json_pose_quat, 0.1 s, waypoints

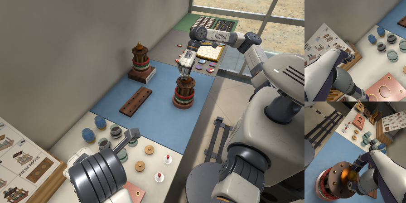R 463 -187 220, 0 0 -100, -5 100 0, 30, tips 15 24 124, 23 69 125, 6 69 125, -10 40 66, -22 39 60. L 411 471 329, 0 0 -100, -100 0 0, 96, tips 15 12 123, 21 -106 124, 4 -106 125, -13 -107 122, -28 -104 102. Base. Camera 181 495 792, 42 -53 -74, -80 -60 -3
{"right": {"position": [0.463, -0.187, 0.220], "rotation": [0.001, -0.023, 1.000, -0.001], "gripper": 0.030, "thumb": [0.015, 0.024, 0.124], "index": [0.023, 0.069, 0.125], "middle": [0.006, 0.069, 0.125], "ring": [-0.010, 0.040, 0.066], "little": [-0.022, 0.039, 0.060]}, "left": {"position": [0.411, 0.471, 0.329], "rotation": [0.000, -0.707, 0.707, 0.000], "gripper": 0.096, "thumb": [0.015, 0.012, 0.123], "index": [0.021, -0.106, 0.124], "middle": [0.004, -0.106, 0.125], "ring": [-0.013, -0.107, 0.122], "little": [-0.028, -0.104, 0.102]}, "base": [0.000, 0.000, 0.000]}

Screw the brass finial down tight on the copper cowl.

{"right": {"position": [0.464, -0.187, 0.219], "rotation": [0.001, -0.067, 0.998, 0.001], "gripper": 0.031, "index": [0.023, 0.069, 0.126], "middle": [0.006, 0.070, 0.125]}}
